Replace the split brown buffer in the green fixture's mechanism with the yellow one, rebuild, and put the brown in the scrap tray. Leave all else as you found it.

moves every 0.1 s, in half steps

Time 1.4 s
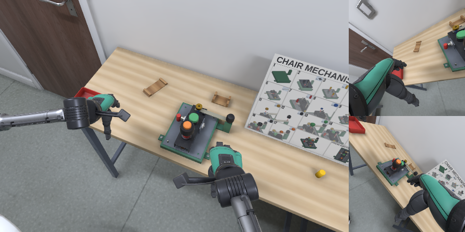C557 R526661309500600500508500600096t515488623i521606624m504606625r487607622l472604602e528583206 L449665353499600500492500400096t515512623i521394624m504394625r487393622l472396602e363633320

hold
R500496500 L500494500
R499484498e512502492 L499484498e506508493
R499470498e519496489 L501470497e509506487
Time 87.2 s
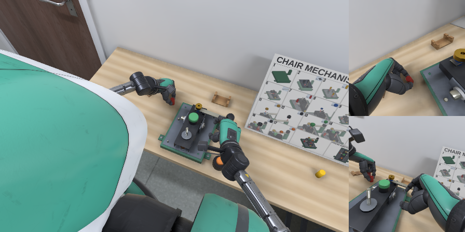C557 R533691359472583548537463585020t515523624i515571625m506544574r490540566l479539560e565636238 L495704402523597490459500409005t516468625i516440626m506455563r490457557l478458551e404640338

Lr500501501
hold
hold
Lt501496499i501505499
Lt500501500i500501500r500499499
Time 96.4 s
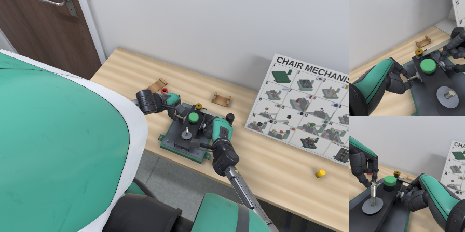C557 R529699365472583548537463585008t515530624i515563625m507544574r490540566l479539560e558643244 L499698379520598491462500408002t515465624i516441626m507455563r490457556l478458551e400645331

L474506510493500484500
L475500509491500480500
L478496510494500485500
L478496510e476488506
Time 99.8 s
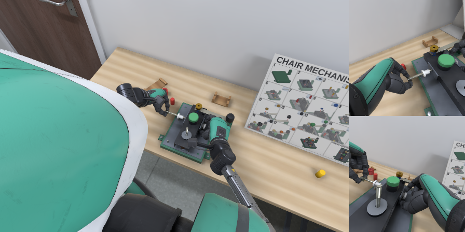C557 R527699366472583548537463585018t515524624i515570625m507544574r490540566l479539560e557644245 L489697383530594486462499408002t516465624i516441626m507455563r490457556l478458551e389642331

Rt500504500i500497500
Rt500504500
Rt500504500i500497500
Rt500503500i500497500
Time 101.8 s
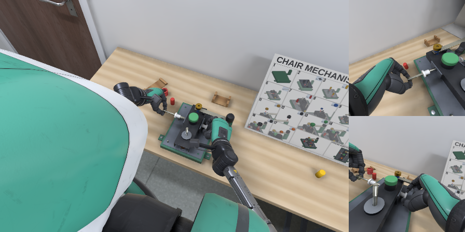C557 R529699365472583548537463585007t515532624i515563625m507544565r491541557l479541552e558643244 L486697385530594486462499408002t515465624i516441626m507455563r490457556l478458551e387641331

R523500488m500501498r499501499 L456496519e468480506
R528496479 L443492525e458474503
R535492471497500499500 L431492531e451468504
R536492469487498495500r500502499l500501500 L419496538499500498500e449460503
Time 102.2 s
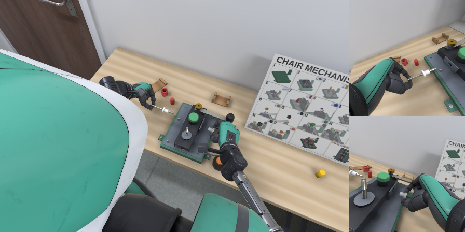C557 R535699360473584547537464586007t515532624i515563625m507545563r490542556l478541551e561640240 L473696390530594487462499408002t515465624i516441626m507455563r490457556l478458551e378635332

R534496472474498490500 L410502544498500496500e449456503
R528504479458496484500 L406506550498500496500e453454503
R522512481445494479500 L405510551498500496500e459456505
R518514486447494480500 L411512546498498496500e468460506
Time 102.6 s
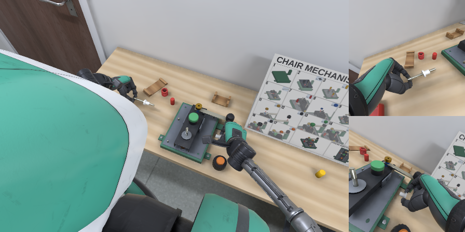C557 R542700355483597518532488594007t515532624i515563625m507545563r490543556l478542551e573627248 L454697400533593486462499408002t515465624i516441626m507455563r490457556l478458551e369626333

R508518488458494484500 L419514540498498496500e476470506
R503524492476496491500 L439518531
R502526495 L457524521
R503518497 L473528512
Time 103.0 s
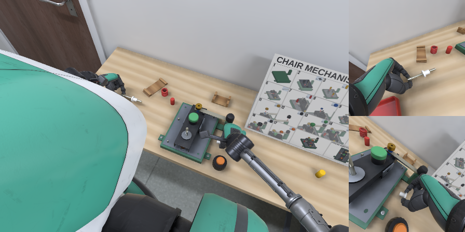C557 R543705352488599504529500596007t515532624i515563625m507545563r490543556l478542551e574625255 L442702406534593485462499407002t515465624i516441626m507455563r490457556l478458551e366622334

L481528506
L491518504
L495506502
hold
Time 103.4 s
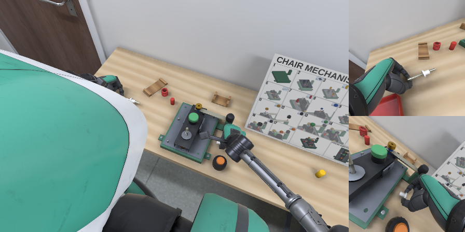C557 R543706352488599504529500596007t515532624i515563625m507545563r490543556l478542551e574626255 L441705407534593485462499407002t515465624i516441626m507455563r490457556l478458551e367623334

hold
L502500499
Rt500510498 L502504499
L500508500
L500510500
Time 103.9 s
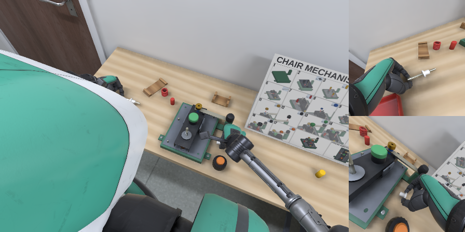C557 R543706352488599504529500596007t515532624i515563625m507545563r490543556l478542551e574626255 L441706407534593485462499407002t515465624i516441626m507455563r490457556l478458551e367624334

L500510500
L500498500
L499498498
hold
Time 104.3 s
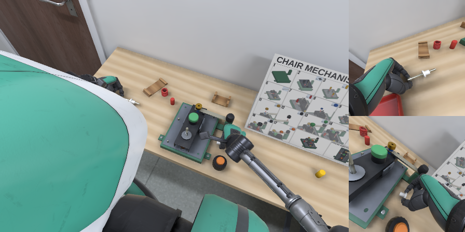C557 R543706352488599504529500596007t514532624i515563625m507545563r490543556l478542551e574626255 L440706407534593485462499407003t515466624i516441626m507455563r490457556l478458551e367624334

hold
hold
hold
hold
R500502500
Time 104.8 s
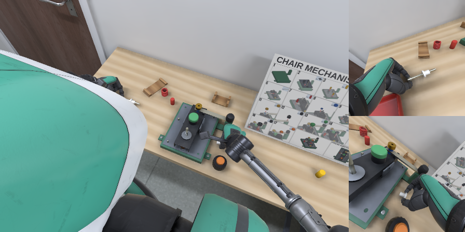C557 R543706352488599504529500596007t514532624i515563625m507545563r490543556l478542551e574626255 L440707407534593485462499407003t515466624i516441626m507455563r490457556l478458551e367624334

R500504500
R500506500
R500506500
R500508500
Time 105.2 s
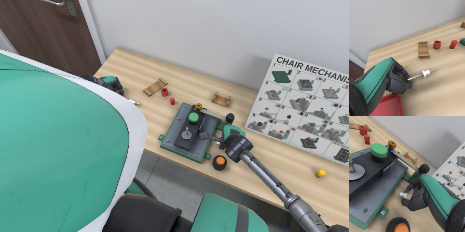C557 R543707353488599504529500596007t514532624i515563625m507545563r490543556l478542551e574626255 L440707407534593485462499407003t515466624i516441626m507455563r490457556l478458551e367624334

R500498500
hold
hold
hold
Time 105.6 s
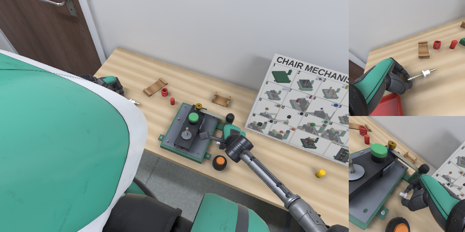C557 R543707353488599504529500596007t514532624i515563624m507545563r490543556l478542551e574626255 L441707407534593485462499407003t515466624i516441626m507455563r490457556l478458551e367624334

R499500498
hold
hold
Rt502510496
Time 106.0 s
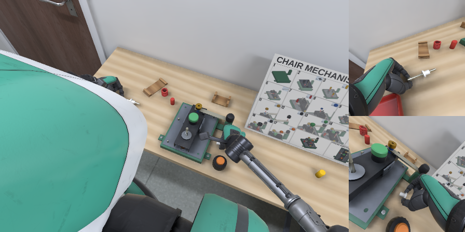C557 R543707352488599504529500596007t514532624i515563624m507545563r490543556l478542551e574626255 L440707407534593485462499407003t515466624i516441626m507455563r490457556l478458551e367624334

hold
hold
hold
hold
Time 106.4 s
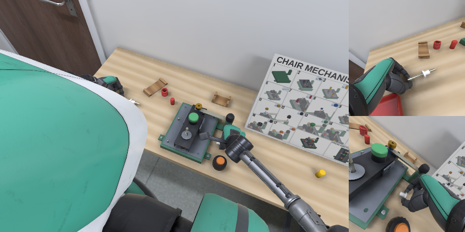C557 R543707352488599504529500596007t515532623i515563625m507545563r490543556l478542551e574626255 L441707407534593485462499407003t515466624i516441626m507455563r490457556l478458551e367624334

Rt501505499i501496499 Lt501491497i502510497
Rt500500501i500499500 Lt501500500i500501500
Rt500499500i500501500 Lt500501500i500499500
Rt500499500i500502500 Lt500501500i500498500
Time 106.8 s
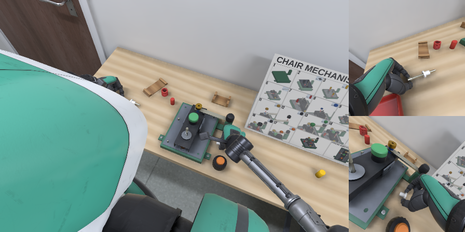C557 R543707352488599504529500596009t515531624i515564625m507545563r490543556l478542551e574626255 L441707407534593485462499407006t515468625i516439626m507455563r490457556l478458551e367624334

Rt500498499i500502500 Lt500501500
Rt500497500i500503500 Lt500502500i500498500
Rt500493500i500506500m500499504r500498504l501498502 Lt500508499i499492499m500502503r500500503l500501503
Rt500493500m500498507r500499503l500499503 Lt500511499i499489499m500501504r500501504
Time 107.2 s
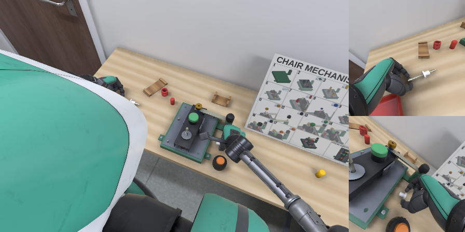C557 R543707352488599504529500596016t515526624i515569625m507544565r490542558l478541552e574626255 L441707407534593485462499407012t515472624i515434626m507456564r490458558l478459552e367624334

Rm500498507r500498507l501498505 Lt500508500m499501507r500502507l501502506
Rm499500506r500500504l500499504 Lm499500506l500501503
Rt500499501m499501504r500500504 Li500499500m500500506r500500504
Rt500499501m500501503r500500502l500500502 Lm500500502r500500502l500500502
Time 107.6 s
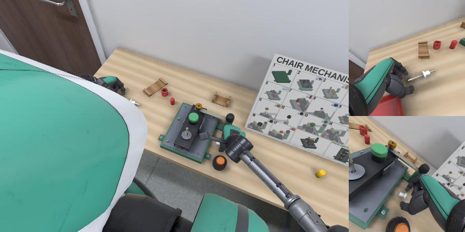C557 R543707352488599504529500596021t515522624i515572625m506543573r490542563l478540557e574626255 L441707407534593485462499407022t515479625i515427625m506456572r490459564l478460556e367624334

Rr500500502 Lm500500502r500500502
Ri499500501m500500501l500500502 Lm500500502
Rr500499501 Lr500500501l500500502
Rr500499501
R500488500r500499501l501499501 L498490501m500500501
R502470499 L496476502l501501501
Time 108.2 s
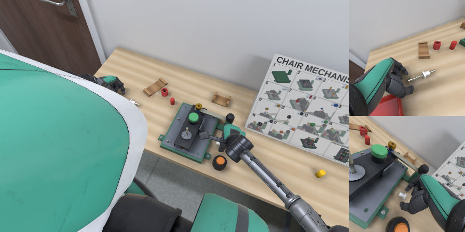C557 R543705352488599504529500596022t515521625i515572626m506543574r490540566l479539560e574626255 L440705407534593485462499407022t515479625i515427625m506457574r490459566l478460559e367624334

R501452497502498499500t500496500i500504500 L496458502t500506500i500495500
R496440491501496497500t500490500i500509500 L499442498500502500500t500511500i500489500
R484438483508484492500t500485500i500514500 L516440486507514501500t500516500i500485500
R471448474520462480500t500483500i500517500 L544450472518536505500t500518500i500483500
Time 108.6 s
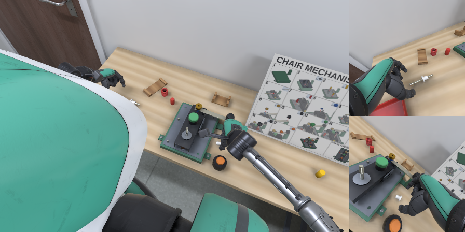C557 R541693350492599508521494598039t515510625i515584626m506544574r490540566l479539560e577621251 L442694406532594487456502410041t515492625i515414625m506457574r490459566l479461560e363618334

R461462462528448474500t500486500i500514500 L566462457526552508500i500488500
R455470457529442472500i500508499 L578468450528556509500
R455472457529442472500 L583472446530558509500
R452472456529442472500 L586472447530558509500
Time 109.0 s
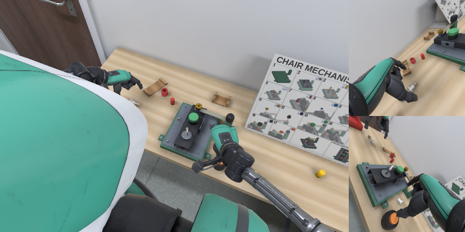C557 R532686343506596528478474594056t514499625i515595625m506544574r490540566l479539560e580616242 L458688396522598496423514438056t515502625i515405625m506457574r490459566l479461560e364618335

R451476458529442472500 L584472447527558508500
R451480465530442474500 L581472446527558508500
R447490473524442470500 L580476445527558508500
R437502482515446460500e505496526 L583478446530556509500
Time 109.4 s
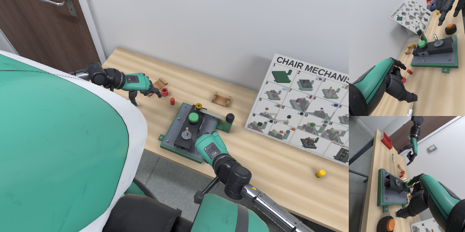C557 R521683337510587549436468570056t514498625i515595625m506544574r490540566l479539560e581613236 L475683385516598508404518478056t515502625i515405625m506457574r490459566l479461560e370621339

R424514497508452455500e502508565 L586482447526554508500
R416528509502456451500 L586486447520548511500
R423532514499460454500 L586492447516544511500
R441528511499468463500 L588498446512540512500
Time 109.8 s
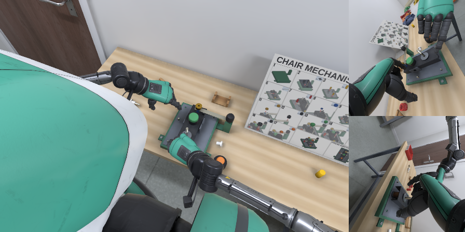C557 R506688339522580556411493545056t514498625i515595625m506544574r490540566l479539560e579617252 L493681374513598518402511514056t515502625i515405625m506457574r490459566l479461560e382626344

R463516505498480477500 L588500446510536513500e583512529
R483506501 L585502445510534513500
R496500500499498498500 L571502453509528509500
L553502466507522506500
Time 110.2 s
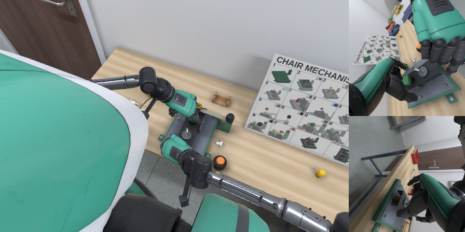C557 R503689339525579557408501540056t514498625i515595625m506544574r490540566l479539560e578618259 L509681364510597522407501537056t515502625i515405625m506457574r490459566l479461560e400628349

L530500480504514505500
hold
hold
hold
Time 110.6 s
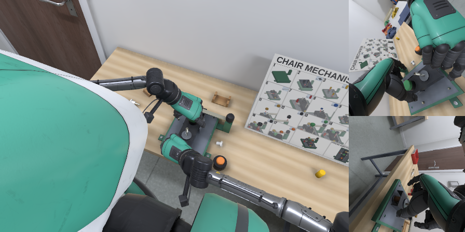C557 R503689339525579556408500540056t514498625i515595625m506544574r490540566l479539560e578618259 L511681362509597522409499541056t515502625i515405625m506457574r490459566l479461560e404628350

hold
hold
R503510507 L501518502
R507520516 L500538504
R511528524500502500500 L498554505
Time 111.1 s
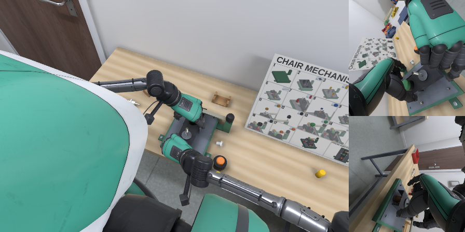C557 R503691341525579556408500540056t514498625i515595625m506544574r490540566l479539560e577619260 L512685363509597522409499541056t515502625i515405625m506457574r490459566l479461560e405630349

R512532527 L498558505
R511530524 L498552501
R507522516 L499538498
R503512507 L500520500
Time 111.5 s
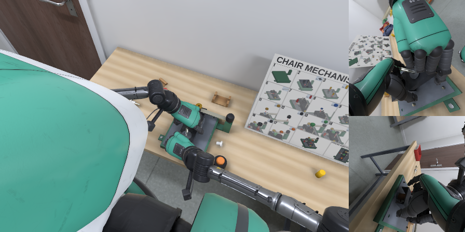C557 R506697345525579556409500541056t514498625i515595625m506544574r490540566l479539560e575621262 L511696363509597522409499541056t515502625i515405625m506457574r490459565l479461560e406633347

R499504503 Lr500500501
hold
hold
hold
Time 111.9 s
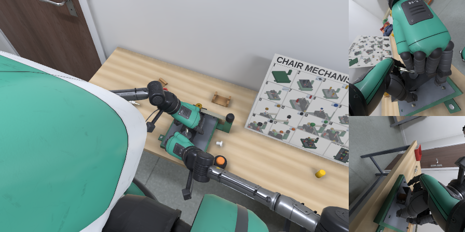C557 R505698346525579556409500540056t514498625i515595625m506544574r490540566l479539560e575622263 L512696363510597523409500541056t515502625i515405625m506457574r490460565l479461560e406633347

Lr499500502
Rt500503499i500494500 Lt500496500i500505500
Lr500500501
Rt500504500i500494500 Lt500496500i500504500
Rt500506500i500494500 Lt500497500i500504500
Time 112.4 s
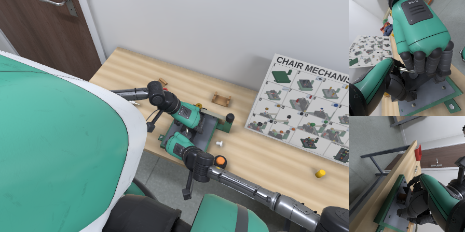C557 R505698346525579556409500540050t515502624i515589625m506544574r490540566l479539560e575622263 L512696363510597523409500541049t515498625i515410625m506457574r490460565l479461560e406633347

Rt500506500i500494500 Lt500497500i500505500
Rt500505500i500494500 Lt500497500
Rt500505500i500494500 Lt500497500i500505500
Rt500505500i500495500 Lt500497500i500505500
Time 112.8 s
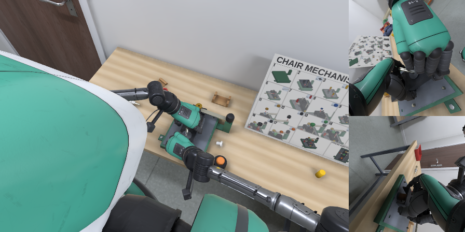C557 R506698346525579556409500540040t515508624i515582625m506544574r490540566l479539560e575622263 L512696363510597523409500541043t515494625i515415625m506457574r490460565l479461560e406633347

Rt500504500i501500500 Lt500497500i500505500
Rt500504500 Lt500497500i500499500
Rt501506500i501492500 Lt500497500i500499500
Rt502522497i502475496m500500498r500500498l500501498 Lt500497500
Rt503536491i504461489m500500497r500500497l501500497 Lt500497500
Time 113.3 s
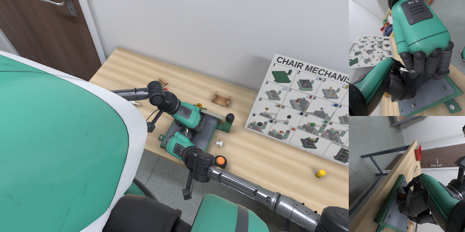C557 R506698346525579556409500540035t515513624i515581625m506544573r490540565l479539559e575622263 L512696363510597523409500541039t515490625i515415625m506457574r490460565l479461560e406633346

Rt504541488i505458486m500500497l501500497 Lt500497500
Rt504543487i505457485m500500497r500500497l501500497 Lt500497500
Rm500500497r500500497 Lt500497500
Rm500500497r500500497l500500498 Lt500497500
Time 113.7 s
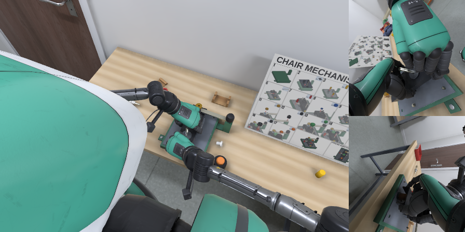C557 R506698346525579556409500541033t516514624i517580625m506544569r490540561l479539555e575621263 L512696363510597523409500541036t515487625i515415625m506457574r490460565l479461560e406633347

Rm500500497r500500497l500500498 Lt500501500i500501500
Lt501485498i501517499m500500498r500500499l500499498
Rm500500497r500501497l500501498 Lt502469493i503532494m500500497r500500497l501500497
Lt504458487i505542488m500500497l501500497
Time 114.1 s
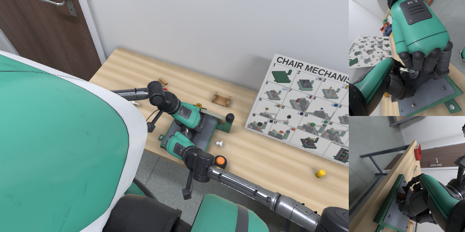C557 R506698346525579556409500541033t516514624i518580625m506544566r491540558l479539553e575622262 L512696363510597523409500541033t515486624i515418626m506456573r490459564l479461558e406633347

Li505540488m500500497r500500497l501500497
Ri503456484m500501498r499501499l500501499 Lt504456485i506542486m500500497r500500497
Lm500500497l500500498
Lm500500497r500500497l500500498
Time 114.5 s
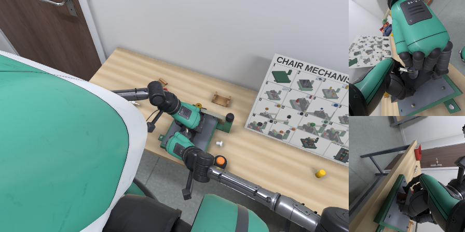C557 R506698346525579556409500541033t514514624i515580625m506545563r490541557l478541552e575622262 L512696363509597523409499541032t514485624i513419625m506456569r490459561l479461555e406633347

Rt505542487r500502499l500501499
Lm500500497r500499497l500499498
hold
Lm500500497l500499498
R501500502 Lm500499498r499499498
hold
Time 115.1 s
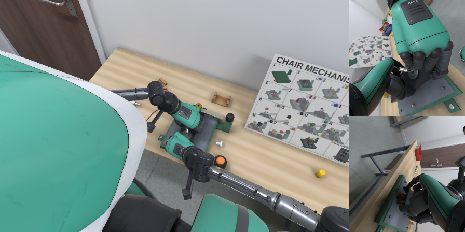C557 R506698346525579556409501540033t515514624i515580625m506545563r490543556l478542551e575622263 L512696363509597523409499541032t514484624i513419625m506456564r490458557l478460552e407633347

hold
R501484502 L498488501t504458485m500499499r500499499l500499499
R501468502 L498472501
R501456502 L498456501
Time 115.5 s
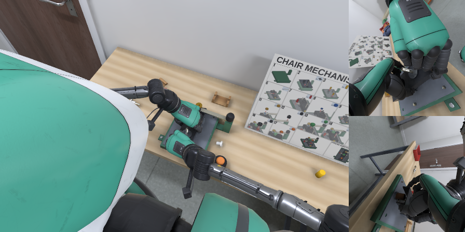C557 R505694346525579556408500540033t515514624i515580625m506545563r490543556l478542551e576620263 L511693363509597522409499541032t514483624i514418625m506455563r490457556l478459551e406632347

R501454502 L500448500
R501458502 L500446500
R501464502 L499452498
R500478500 L499464498
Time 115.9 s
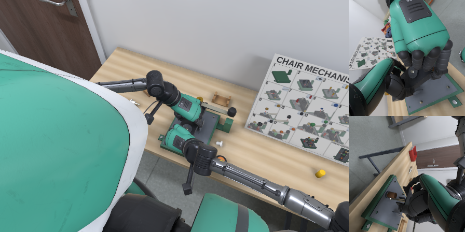C557 R505686346525579556408500540033t516514624i515580625m506545563r490543556l478542551e578615263 L511684363509597523409499541032t514483624i514418625m506455563r490457556l478459551e405630349

hold
hold
R502500499
hold
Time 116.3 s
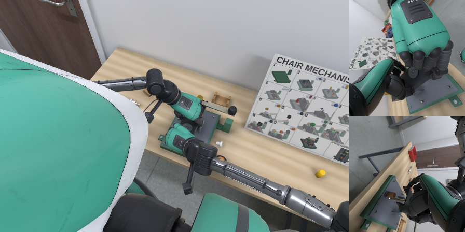C557 R505685346525579556408500540033t515514624i515580625m506545563r490543556l478542551e578615263 L511683363509597522409499541032t514483624i514418625m506455563r490457556l478459551e405629349

hold
hold
R501488502 L499480498
R498470501 L499462498
R495454502e509472511 L494446501
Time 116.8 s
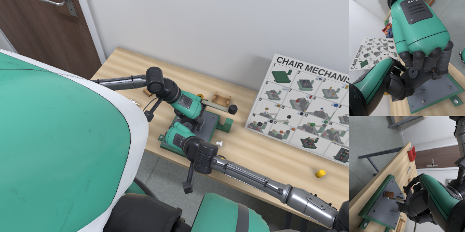C557 R505682346525579556408500540033t515514624i515580625m506545563r490543556l478542551e579613263 L511680363509597522409499540032t514483624i514418625m506455563r490457556l478459551e404628350

R485448506e504472520 L485442505
R462458517 L461452515
R435476527 L437470526499500498500
R419498534 L418492532
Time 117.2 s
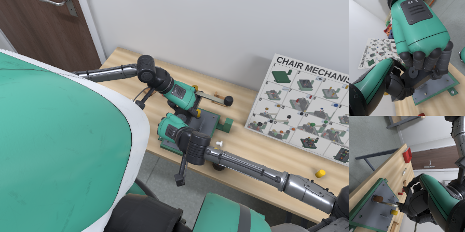C557 R498674349525579556409500540033t515514624i515580625m506545563r490543556l478542551e577611271 L504672366509597523409499541032t514483624i514418625m506455563r490457556l478459551e397624351

R413512536 L412506534
R415526535 L414520534
R420536531 L418530532e441484485
R422542530e433540552 L422536530e447484484
